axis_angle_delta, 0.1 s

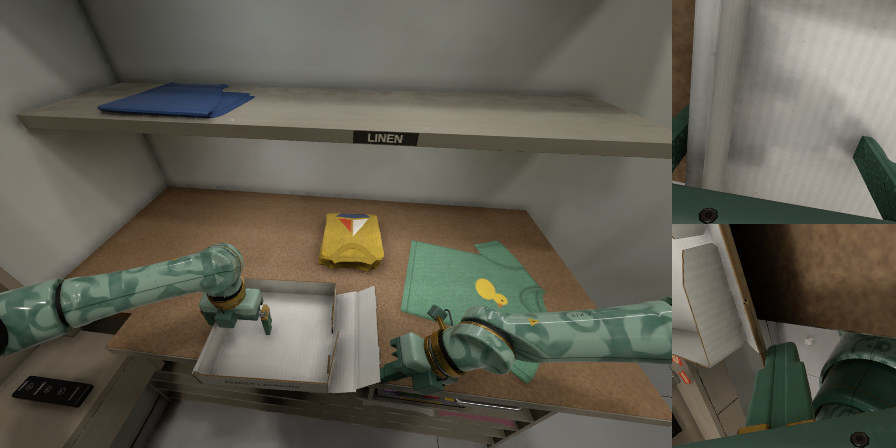R 348 -60 48, -3 64 -77, 3 -77 -64, 0. L 433 252 16, 0 2 -100, 3 -100 -2, 109. Base. Head 6 40. Camera 149 8 583, 76 8 -64, 10 -100 0

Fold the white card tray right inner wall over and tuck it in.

right position: 2.4 1.1 1.3; rotation: 0.78 -0.55 -0.28 0.2; gripper: 0.2
left position: -0.1 0.1 -0.6; rotation: 0.97 0.22 0.14 1.4; gripper: 11.0
base: 0.0 0.0 0.0
